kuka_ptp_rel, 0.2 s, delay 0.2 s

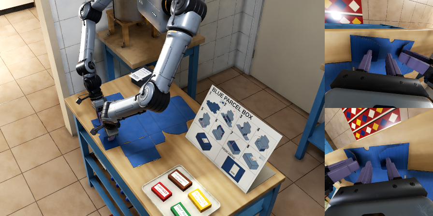R joints 40 28 -97 77 -30 -14 -58, 337 -59 36, 1 41 -91, -1 -91 -41, 41. L joints 40 26 -96 76 -32 -14 -59, 338 45 36, -1 -41 -91, -1 -91 41, 41. Torso joints 671. Base. Camera 659 1280 1282, -34 -68 -65, -89 45 0

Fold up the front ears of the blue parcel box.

R: PTP_REL {A1 1.23, A2 3.28, A3 -1.14, A4 10.31, A5 -4.81, A6 -7.72, A7 6.73}
R: GRIP(79.8)
L: PTP_REL {A1 0.44, A2 3.41, A3 -0.28, A4 10.65, A5 -5.09, A6 -8.51, A7 6.50}
L: GRIP(79.6)
